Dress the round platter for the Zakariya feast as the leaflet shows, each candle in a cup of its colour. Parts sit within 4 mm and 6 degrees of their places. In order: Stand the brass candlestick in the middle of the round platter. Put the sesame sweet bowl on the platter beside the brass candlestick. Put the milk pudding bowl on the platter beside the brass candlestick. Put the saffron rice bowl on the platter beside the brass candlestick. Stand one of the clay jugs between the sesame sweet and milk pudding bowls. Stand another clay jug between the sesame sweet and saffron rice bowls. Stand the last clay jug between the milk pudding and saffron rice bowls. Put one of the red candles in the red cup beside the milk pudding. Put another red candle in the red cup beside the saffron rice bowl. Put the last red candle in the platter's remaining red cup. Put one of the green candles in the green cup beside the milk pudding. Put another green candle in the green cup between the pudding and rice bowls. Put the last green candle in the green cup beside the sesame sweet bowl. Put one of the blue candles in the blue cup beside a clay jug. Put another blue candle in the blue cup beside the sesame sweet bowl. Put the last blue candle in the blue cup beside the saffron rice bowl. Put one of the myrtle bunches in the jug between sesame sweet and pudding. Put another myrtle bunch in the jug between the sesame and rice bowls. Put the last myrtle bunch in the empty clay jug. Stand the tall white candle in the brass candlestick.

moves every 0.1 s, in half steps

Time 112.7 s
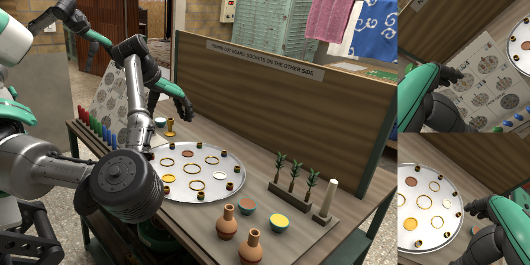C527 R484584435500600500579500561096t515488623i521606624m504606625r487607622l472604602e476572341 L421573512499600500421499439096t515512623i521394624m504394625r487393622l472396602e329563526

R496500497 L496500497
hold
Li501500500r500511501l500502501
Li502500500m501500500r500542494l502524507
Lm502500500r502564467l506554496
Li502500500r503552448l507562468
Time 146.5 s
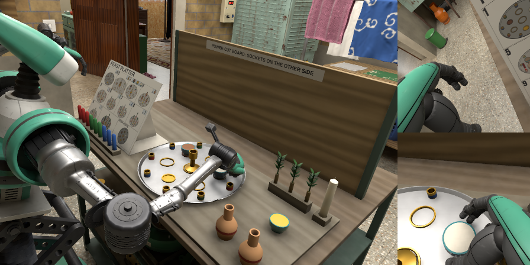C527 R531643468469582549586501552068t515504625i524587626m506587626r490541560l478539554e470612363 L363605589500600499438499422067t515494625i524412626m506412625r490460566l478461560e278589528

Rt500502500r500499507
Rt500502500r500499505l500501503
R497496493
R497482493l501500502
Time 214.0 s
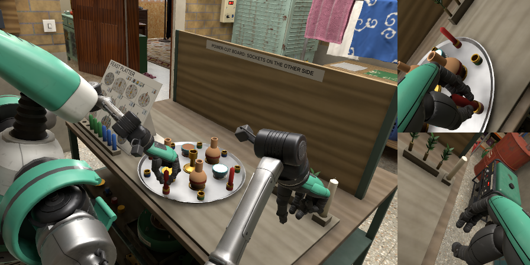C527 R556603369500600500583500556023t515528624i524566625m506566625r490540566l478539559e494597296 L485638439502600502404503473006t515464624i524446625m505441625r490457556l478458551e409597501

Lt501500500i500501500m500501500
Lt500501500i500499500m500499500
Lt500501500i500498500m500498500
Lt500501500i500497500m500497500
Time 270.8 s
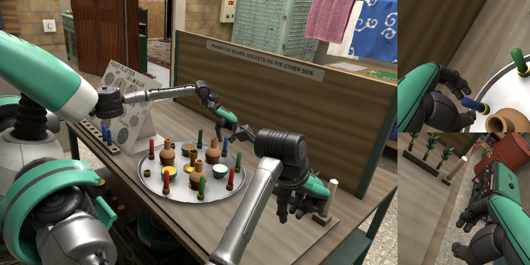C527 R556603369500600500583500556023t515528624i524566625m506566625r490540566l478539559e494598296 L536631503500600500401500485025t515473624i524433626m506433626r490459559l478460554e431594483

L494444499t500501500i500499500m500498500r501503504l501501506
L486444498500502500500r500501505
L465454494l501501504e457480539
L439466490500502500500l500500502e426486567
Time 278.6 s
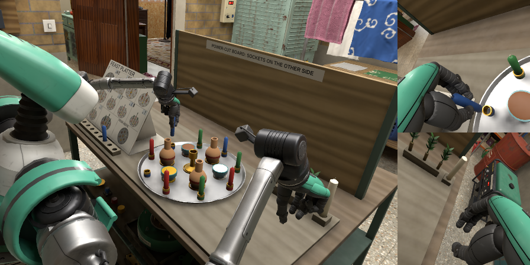C527 R556603369500600500583500556023t515528624i524566625m506566625r490540566l478539559e494598296 L484625511500600500484500401007t515465624i524443625m506442625r490458556l478458551e397590505

L500540500
L500536500502500498500
L500524500
L500514500e498500500
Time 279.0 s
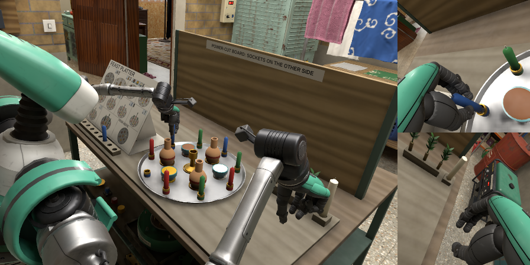C527 R556603369500600500583500556023t515528624i524566625m506566625r490540566l478539559e494598296 L484633511501600503484503401007t515465624i524443625m506442625r490458556l478458551e397594506

L500510500t500485495m500507497r500499500e498498500
L498514500e496502501
L498522500
L500522500
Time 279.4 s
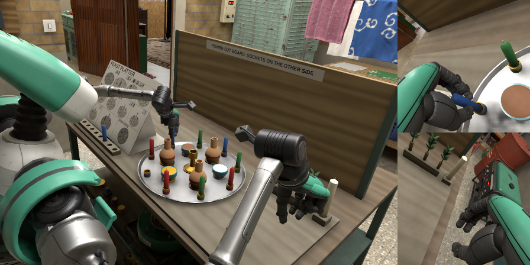C527 R556603369500600500583500556023t515528624i524566625m506566625r490540566l478539559e494598296 L484636511502600503484503401007t515465624i523443625m506442625r490457556l478458551e396594506

L500516500
L500508500
L500502500
hold
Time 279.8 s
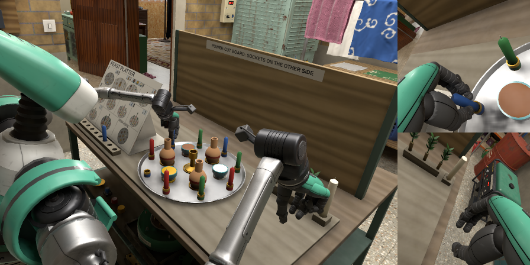C527 R556603369500600500583500556023t515528624i524566625m506566625r490540566l478539559e494598296 L484638511502600503484503401007t514465624i523443625m506442625r490457556l478458551e396595506

hold
Lt500492498i499505499m500504499
L500500500500498500500t500501500i500501500m500501500
Li500499500m500499500
Lt500501500i500498500m500498500
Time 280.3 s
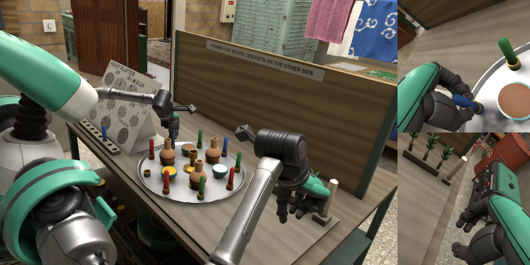C527 R556603369500600500583500556023t515528624i524566625m506566625r490540566l478539559e494598296 L484639511501600502485503401010t514467624i524443626m506442626r490457556l478458551e397595506

Lt500501500i500497500m500497500
L498496500t500502500i500497500m500497500
L498482498t500506500i500492500m500493500r500501504l501502502
L500468498500502500500t501505500l500501502
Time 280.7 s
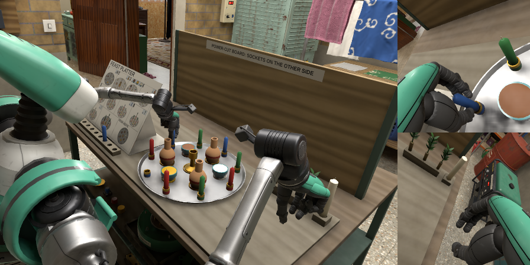C527 R556603369500600500583500556023t515528624i524566625m506566625r490540566l478539559e494598296 L484638511501600502485503401015t514469624i524439626m506438626r490457556l478458551e397595506

L500454500500504500500r500502507l501502505
L500446500500506500500l500501503
L504446501500508500500t500502500i500499499m500499499r500499503l501502504
L509450497500508500500r500500502l501501503
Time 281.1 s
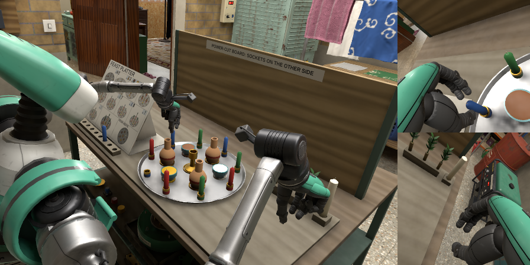C527 R556603369500600500583500556023t515528624i524566625m506566625r490540566l478539559e494598296 L485628511502600502482503402025t515473624i524433626m506433626r490459563l478460555e397591505

L519460493500508500500i500499500m500499500r500500502e513476492
L524470488500510500500r500501503l500500502
L507482473500512500500r500501501
L483490457500512500500r500501501
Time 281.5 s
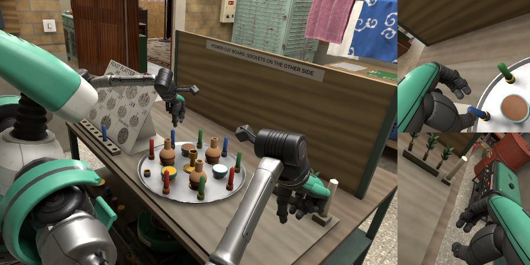C527 R556603369500600500583500556023t515528624i524566625m506566625r490540566l478539559e494598296 L488620508502600502473503404028t515474624i524432626m506432625r490460566l479461559e399588504

L457496440500518500500
L441500431500524502500
L434502434500526502500e447504513
L432502444498528502500e441500510
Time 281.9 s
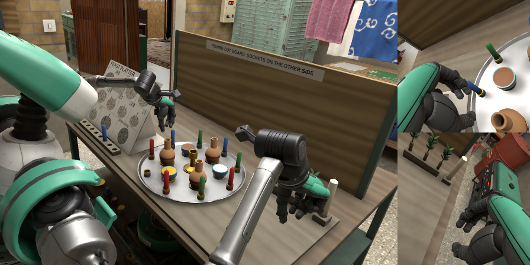C527 R556603369500600500583500556023t515528624i524566625m506566625r490540566l478539559e494598296 L477620494502600502458503409028t515474624i524432626m506432625r490460566l478461559e390588507

L432504460498528502500e429504510
L427504475498526502500
L420504493498528502500
L415506508497530504500
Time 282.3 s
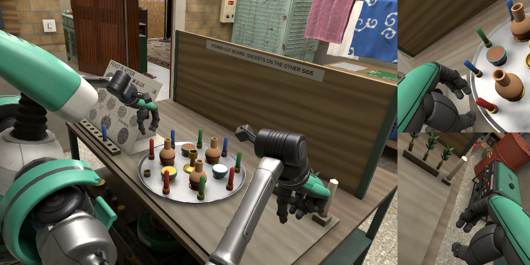C527 R556603369500600500583500556023t515528624i524566625m506566625r490540566l478539559e494598296 L461620488502600501441502420028t515474624i524432626m506432625r490460566l478461559e372591509

L411504523499532504500
L409504533500534502500
L409504544498532502500
L410504550498530502500
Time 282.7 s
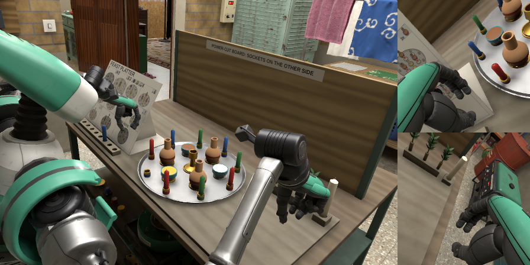C527 R556603369500600500583500556023t515528624i524566625m506566625r490540566l478539559e494598296 L442621495501600500423501436028t515474624i524432626m506432625r490460566l478461559e343595502

L412504554500526502500
L414504554500524502500
L420506551500520502500e426516433
L430508545500516500500
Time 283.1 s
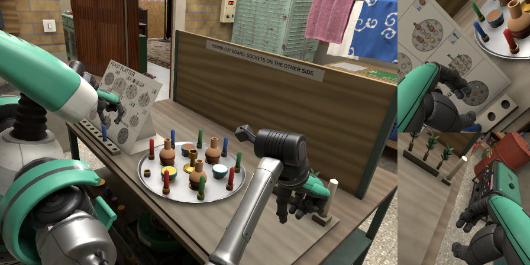C527 R556603369500600500583500556023t515528624i524566625m506566625r490540566l478539559e494598296 L424623507500600500413500451028t515474624i524432626m506432625r490460566l478461559e321598486

L450512532500510500500
L468512521500506502500
L486508510
hold
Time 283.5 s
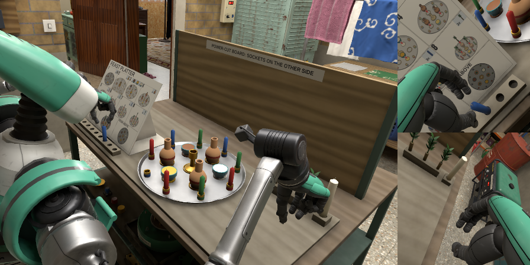C527 R556602369500600500583500556023t515528624i524566625m506566625r490540566l478539559e494598296 L416625512500600499410500456028t515474624i524432626m506432625r490460566l478461559e316599479

L500500500500500500500
hold
L500502500
L500510500
L500520498
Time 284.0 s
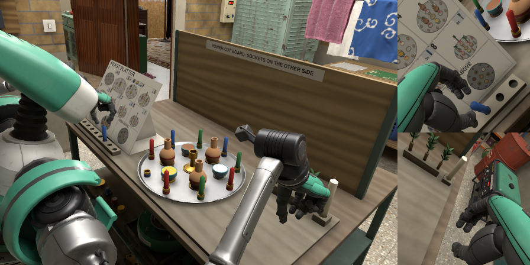C527 R556603369500600500583500556023t515528624i524566625m506566625r490540566l478539559e494598296 L416626512500600499410500456028t515474624i524432626m506432625r490460566l478461559e316599479

L500532498
L500540500t500498500i500504500m500503500
L498544500t500496500i500506500m500505500
L498540500t500496500i500506500m500505500
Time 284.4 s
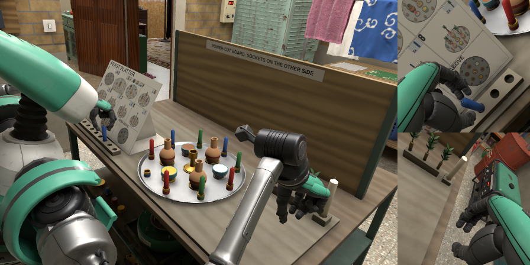C527 R556603369500600500583500556023t515528624i524566625m506566625r490540566l478539559e494598296 L416634512500600499410500456023t515473624i524435626m506434625r490460566l478461559e314599477

L500532500500502500500t500496500i500506500m500505500
L500522500t500496500i500506500m500505500
L500512500i500506500m500505500
Lt500497501i500506500m500506500
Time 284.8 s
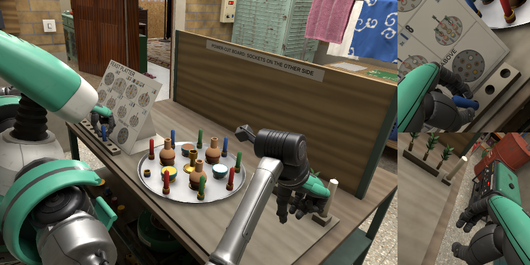C527 R556603369500600500583500556023t515528624i524566625m506566625r490540566l478539559e494598296 L416639512500600499410499457012t515468624i524442626m506440626r490460566l478461559e314599476

Lt500496500i500507499m500506499
Lt500498499i499503499m500502499
L500498500t501490497i499504498m500503498r500499498l501499499
L500484500t502483494i498505497m499505496r500500497l501499497
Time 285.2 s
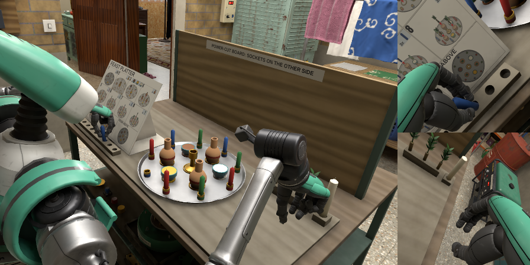C527 R556603369500600500583500556023t515528624i524566625m506566625r490540566l478539559e494598296 L416639511500600499410499457009t515468624i524445626m506443625r490460566l479461559e314599476

L500466498500498500500t502482494i498507497m499507496e505508507
L508454491i498509497m499509496r500500497
L519450481500498500500r500500497l500500498
L541456460l500500498
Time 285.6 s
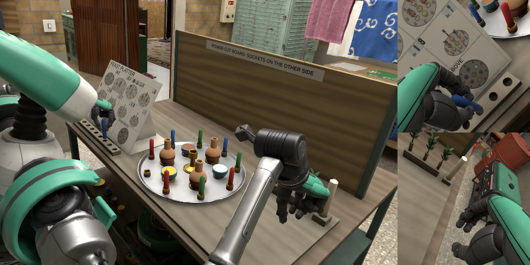C527 R556602369500600500583500556023t515528624i524566625m506566625r490540566l478539559e494598296 L418630510500600499410500456006t515466624i524446625m506443625r490460562l479460556e316599479

L561464441500496500500t501484495r500500497l500499498
L571474431500494502500
L575480426500494500500r500499497l500499498
L578484424500494500500
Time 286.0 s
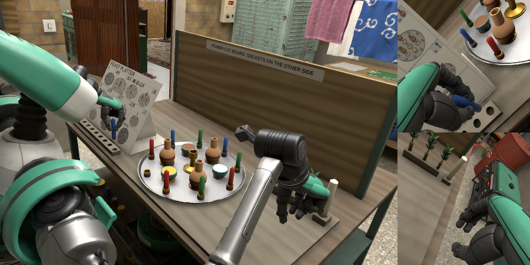C527 R556603369500600500583500556023t515528624i524566625m506566625r490540566l478539559e494598296 L432624495499600499412499453006t515466624i524446625m506443625r490460559l479459553e329597493

L577484426498494500500
L577484426498494500500r500499498l500499498
L576482424500492498500e630474548
L576482424500494498500e634468533
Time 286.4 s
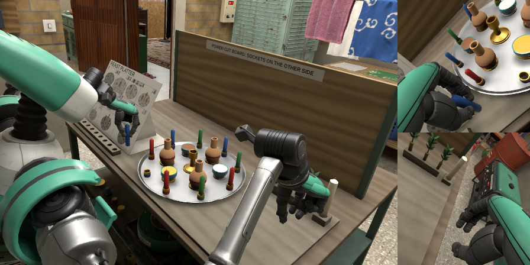C527 R556603369500600500583500556023t515528624i524566625m506566625r490540566l478539559e494598296 L449621479499600499415499448006t515466624i524446625m506443625r490459557l478458551e354593506

L576486424500496500500r499499499e632466520
L571496429500496500500
L561506437500496500500
L542516458
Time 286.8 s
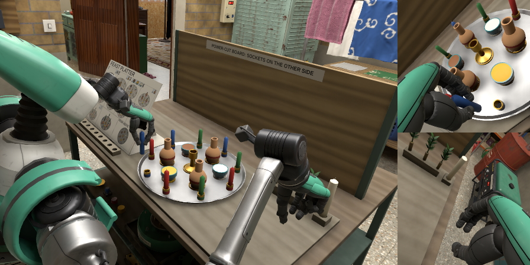C527 R556603369500600500583500556023t515528624i524566625m506566625r490540566l478539559e494598296 L464620464499600499416499445006t515466624i524446625m506443625r490458556l478458551e381587508

L520522479
L505516493
hold
hold
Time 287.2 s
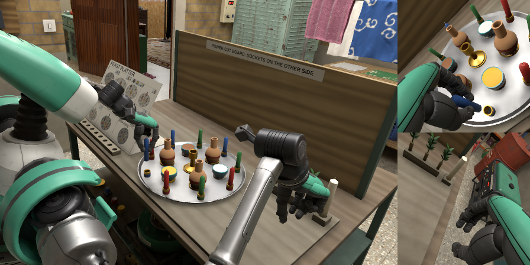C527 R556602369500600500583500556023t515528624i524566625m506566625r490540566l478539559e494598296 L466623461499600499417499445006t515466624i524446625m506443625r489458556l478458551e386588507

hold
L500518498498500498500
L502536498
L502542500
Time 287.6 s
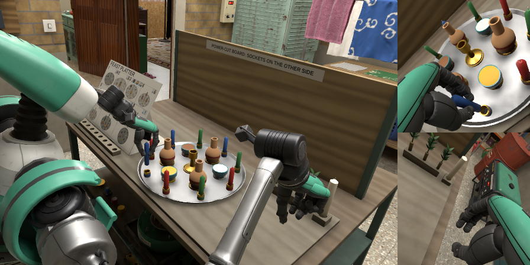C527 R556603369500600500583500556023t515528624i524566625m506566625r490540566l478539559e494598296 L467627461500600498416499445006t515466624i524446625m506443625r489458556l478458551e385590508

L502536500498500498500t500484495r500499500
L500526498
L498514498e498500500
L498512500
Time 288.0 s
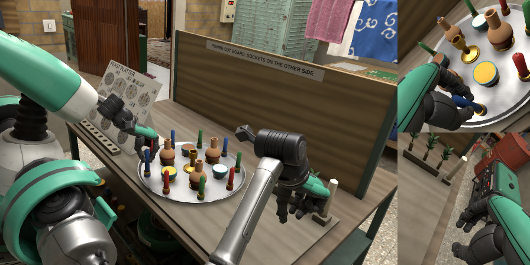C527 R556603369500600500583500556023t515528624i524566625m506566625r490540566l478539559e494598296 L467633460501600498416499445006t515466624i524446625m506443625r490457556l478458551e385593508

L500514500
L500520500
L500524500
L500518500
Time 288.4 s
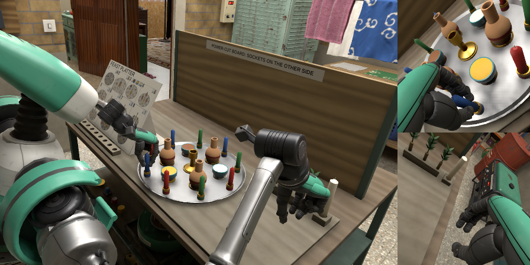C527 R556603369500600500583500556023t515528624i524566625m506566625r490540566l478539559e494598296 L467638461501600498417499445006t515466624i524446625m506443625r490457556l478458551e385594508

L500508500
hold
hold
hold
R508506512502506498500 L500500500500498502500t500492497i499504498m500504498
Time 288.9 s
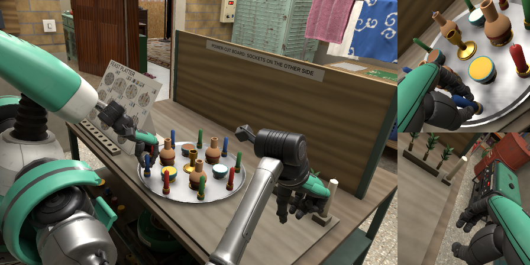C527 R556603369500600500583500556023t515528624i524566625m506566625r490540566l478539559e494598296 L467638461501600498417499445006t515466624i524446625m506443625r490457556l478458551e385595508

R516514525506512499500 Lt500499500i500501500m500501500
R524524540508520499500 L500500500500498500500t500501500i500499500m500499500
R532530550510526500500 Lt500501500i500498500m500498500
R532532552510530500500 Lt500502500i500498500m500498500
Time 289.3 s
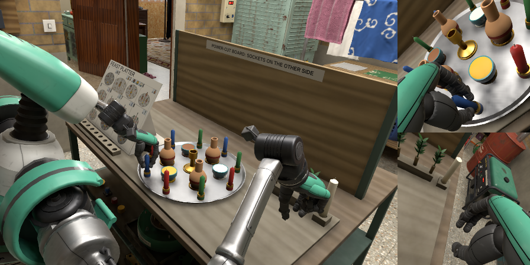C527 R561607377501600505590497544023t515528624i524566625m506566625r490540566l478539559e498597299 L467638461500600498417499444010t514468624i524445626m506441626r490457556l478458551e385595508

R530530548510534500500 L500496500t500502500i500497500m500497500
R527526545512534498500 L498482500t500507500i501487500m500492500r500502503l500501503
R526524541512532498500 L498466500500502500500i500489500r500503504
R522522536512532498500 L500452500t501503500i499492500r500502506l501502506
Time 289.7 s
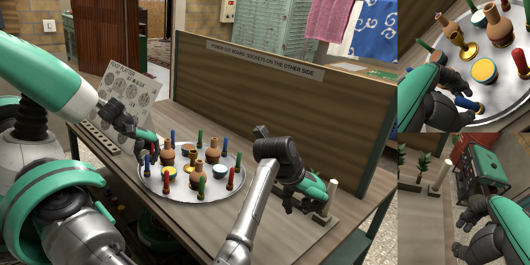C527 R568613387503599513598494521023t515528624i524566625m506566625r490540566l478539559e503597305 L467635461500600497417499444023t514473624i525435626m506434626r490459559l478459553e385594508

R522522536512534498500 L500446500500500500500m501499500l500501504
R520522536512534498500 L497452504500498500500l500500503e496474497
R521522534512532498500 L492460513r500500502l500500502
R521520534512532498500 L477470531500498500500r500500502
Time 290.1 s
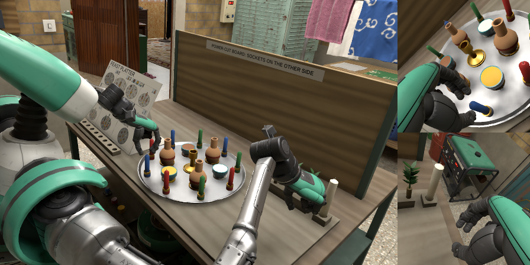C527 R572618394508598521600493499023t515528624i524566625m506566625r490540566l478539559e508596311 L467626461500600498417499444025t515473624i523433626m506433626r490460563l478460557e384589508

R519520534510534500500 L461478548500496500500
R518520536510534500500 L446478566500494500500r500500502l501500501
R520522538512534498500 L438478579500494502500
R522522538512532498500 L435476582502494502500
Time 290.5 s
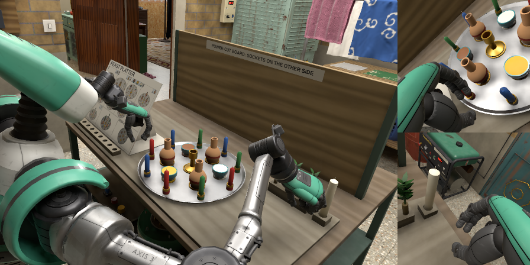C527 R578623403515595527595494470023t515528624i524566625m506566625r490540566l478539559e513597320 L456620475500600498419499441025t515473624i523433626m507433625r490460565l479460559e366591508

R524522540512532498500 L435476582502492500500l500501501
R527526545512532500500e524500563 L436476580500492500500
R530530550512532500500e521500566 L435476582500490502500
R531528554511532498500 L435476582502490502500
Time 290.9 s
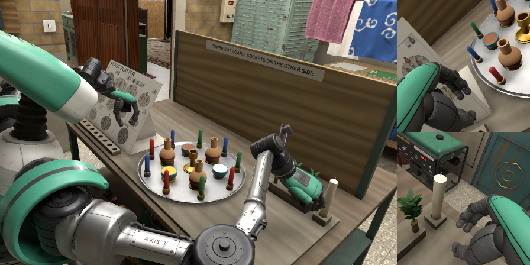C527 R584629413522592531585498448023t515528624i524566625m506566625r490540566l478539559e518598333 L442615493500600498423499436025t515473624i523433626m507433625r490460566l478461560e345594503

R531528554509528497500 L435476582502490500500
R525522545506520499500 L435478582502490500500
R517512531506514499500 L435478582500492502500
R508504515 L436476580500492502500
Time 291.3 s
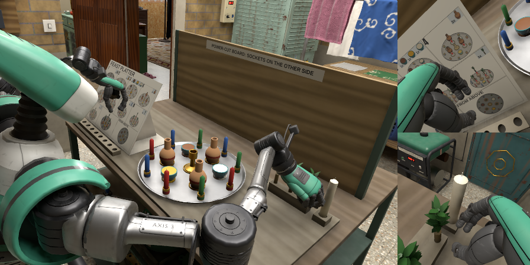C527 R589633422527591532576500435023t515528624i524566625m506566625r490540566l478539559e521599347 L430611509500600499427499431025t515473624i523433626m507433625r490460566l478461560e332595495

L436476580502492502500
L436476580502492500500
L436476580502494500500
L441480575502494500500e489506494
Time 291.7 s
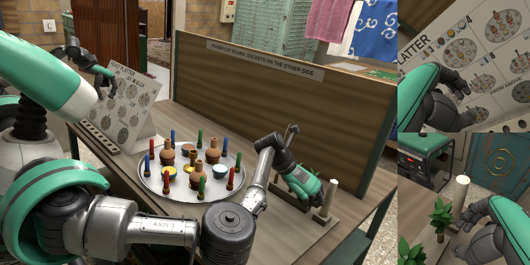C527 R590634423528590533575501434023t515528624i524566625m506566625r490540566l478539559e521599347 L414605529500600499432499427025t515473624i523433626m507433625r490460566l478461560e326596490

L448484566e496508497
L461490550
L474498532500498502500
R500498498 L487500514
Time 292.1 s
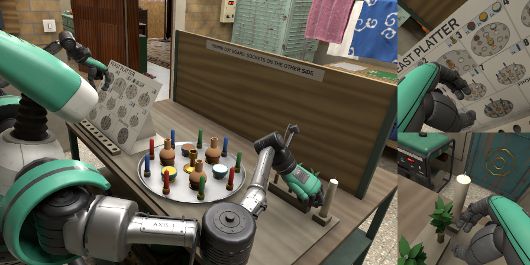C527 R590634424528590533575501434023t515528624i524566625m506566625r490540566l478539559e521600347 L406603541499600499433499426025t515473624i523433626m507433625r490460566l478461560e325597490

hold
hold
hold
R505502509
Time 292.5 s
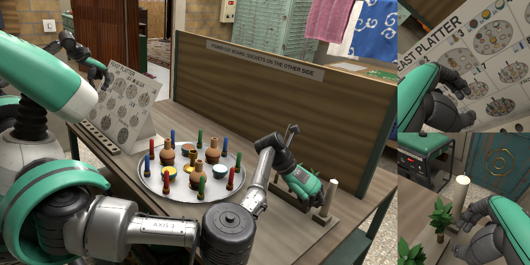C527 R590634423528590533575501434023t515528624i524566625m506566625r490540566l478539559e521600347 L405603541499600499433498425025t515473624i523433626m507433625r490460566l478461560e325597490

R509504518
R514506527
R517506529498500500500t500502500i500498500m500497500
R514504525t500504500i500496500m500495500
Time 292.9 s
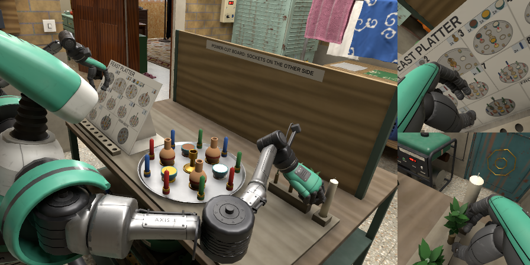C527 R593635428528591532575500434023t515528624i524566625m506566625r490540566l478539559e521600354 L405603541499600499433498425025t515473624i523433626m507433625r490460566l478461560e325597490

R509502518500500500500i500496500
R505500509t500503500i500495500m500495500
Rt500503500i500495500m500495500
R500498500t500503500i500495500m500495500
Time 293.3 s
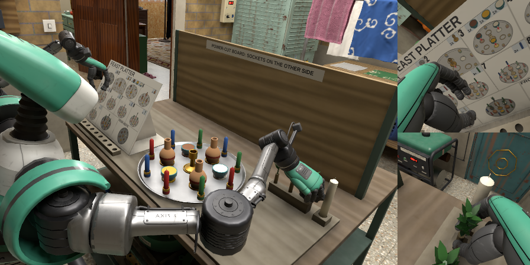C527 R594635431527591532575501434013t515532624i524560625m506559625r490540566l478539559e521600357 L405603541499600499433498425025t515473624i523433626m507433625r490460566l478461560e325597490

Rt500503500i500495500m500495500
Rt500503500i500495500m500495500
Rt499499500i500495500m500500499
R500500500i500495500m500501499
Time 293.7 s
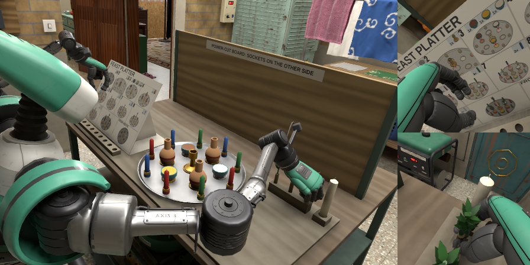C527 R594635431528591532575500434007t515533625i524554626m507556626r490540566l478539559e521600357 L405603541499600499433498425025t515473624i523433626m507433625r490460566l478461560e325597490

Rt500505499i499499499m500497499
R500498500t501509498i499498499m499495499r500500497l501500498
R500484500t500506499i499501499m500496500
R500466500i499499499m500497499r500500497l501500497
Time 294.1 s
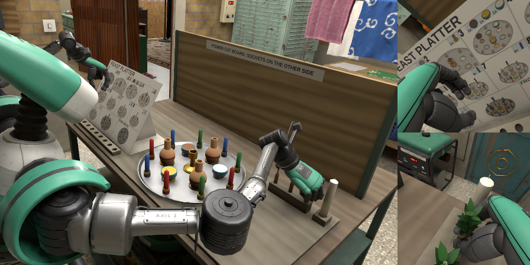C527 R594634431528591532575500434005t515534624i524553625m506555626r490540564l479539558e521599357 L405603541499600499433498425025t515473624i523433626m507433625r490460566l478461560e325597490

R498456500500498500500r500500498
R494454499500496500500r500501498l500501498
R479464494500494500500
R457474489500492500500
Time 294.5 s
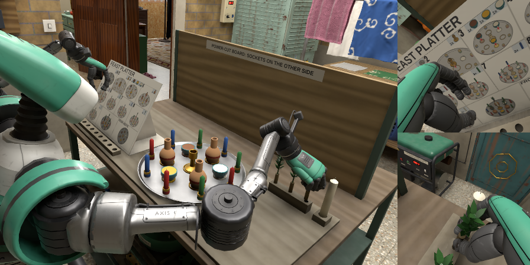C527 R593626431527591533576500435006t515534625i523553625m507555626r490540562l479540555e521596356 L405603541499600499433498425025t515473624i523433626m507433625r490460566l478461560e325597490

R432480482498490500500
R414480479498486502500 L498498500
R403482475498484502500
R398482477498482502500
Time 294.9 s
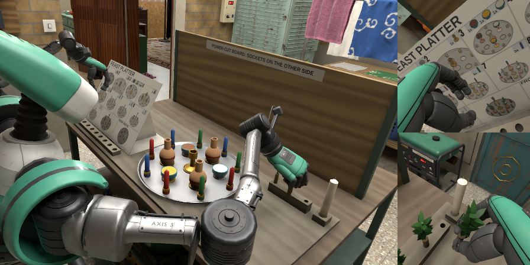C527 R575621426524591534583499444006t515534625i523553625m507555626r490541561l479540555e520596343 L405603541499600499433498425025t515473624i523433626m507433625r490460566l478461560e325597490

R406482482500482502500
R415482490500482502500t499504499i500499500m499496498r499500499
R420482503497482504500
R427480514497482504500
